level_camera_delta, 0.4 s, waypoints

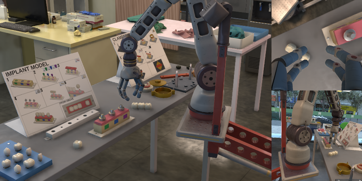R -22 734 1767, 3 100 -3, -85 1 -53, 42, tips 18 -29 147, 18 29 146, -18 28 146, -18 -28 146. Base. Camera 826, 0 37 93, 100 0 0

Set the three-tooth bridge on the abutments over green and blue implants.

R528515549501410503501t500499500i500500500m500500500r500500500 B500500500
